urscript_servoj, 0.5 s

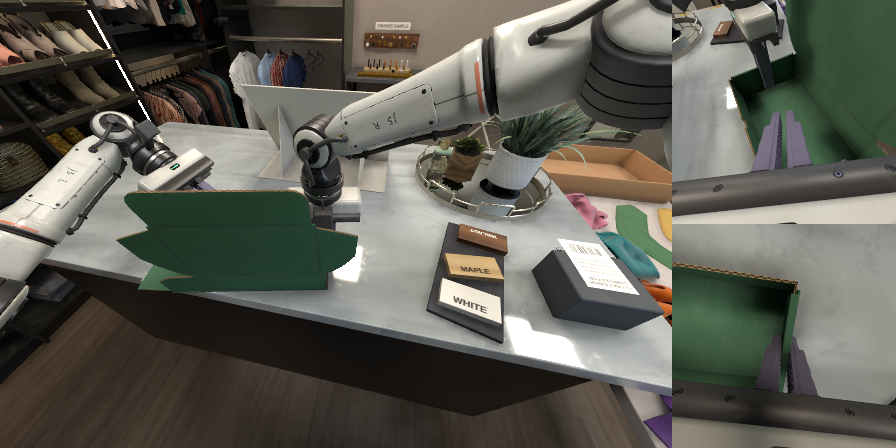R joints 118 -3 -128 80 -51 61 62, 470 22 26, 1 0 -100, 2 -100 0, 9. L joints 61 41 -40 68 -68 105 -80, 490 193 101, -25 -76 -60, -95 32 0, 7. Torso joints 380. Base. Head 0 45. Camera 151 0 432, 71 0 -70, 0 -100 0
servoj([2.0519, -0.0521, -2.2399, 1.3887, -0.8933, 1.0731, 1.0764]) # right
rq_move(237) # right
servoj([1.0577, 0.7126, -0.6925, 1.1879, -1.1788, 1.8327, -1.3963]) # left
rq_move(241) # left
set_torso([0.380])
set_base([0.000, 0.000, 0.0000])
set_head([0.0013, 0.7786])

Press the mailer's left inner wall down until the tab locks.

servoj([2.0466, -0.0532, -2.2422, 1.3834, -0.8939, 1.0737, 1.0734]) # right
rq_move(239) # right
servoj([1.2288, 0.3656, -0.8429, 1.0044, -1.3203, 1.8004, -1.3903]) # left
rq_move(238) # left
set_base([0.000, 0.000, 0.0002])
